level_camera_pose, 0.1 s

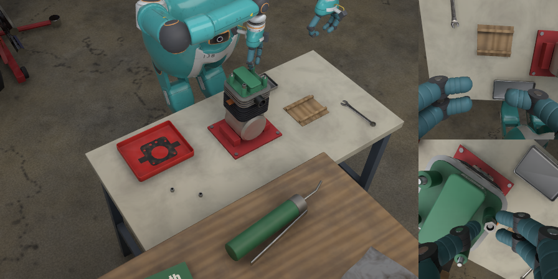R 145 1075 1303, 0 100 -1, 33 1 94, 16, tips 0 -17 146, 12 17 147, -12 16 147. L 389 1024 1400, 0 100 -1, -84 0 -55, 32, tips 0 25 129, 12 -24 130, -12 -24 130. Base. Camera 1374, 0 75 66, 100 1 0
R536769576500600499533501594016t500500500i500500500m500500500 L597756600500600499416500445032t500500500i500500500m500500500 B500500500

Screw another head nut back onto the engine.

R536769576500600500486500599006t500505500i500495500m500495500 Li500499500
